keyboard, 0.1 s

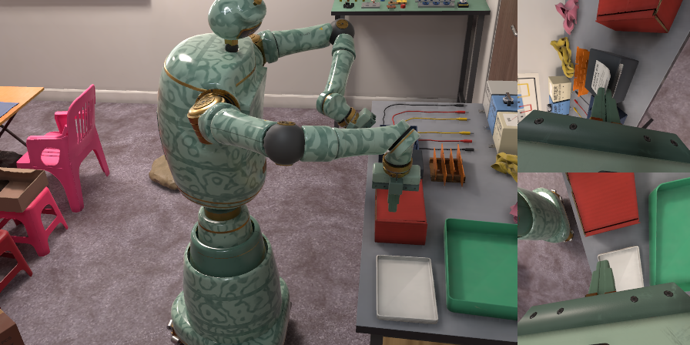R 286 864 1179, 1 99 12, 98 1 -19, 0. L 330 910 1573, 74 65 -14, -64 76 13, 0. Base. Camera 1030, -3 53 85, 100 6 0

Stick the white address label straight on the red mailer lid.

L> d2 r14 s3 e1 j1
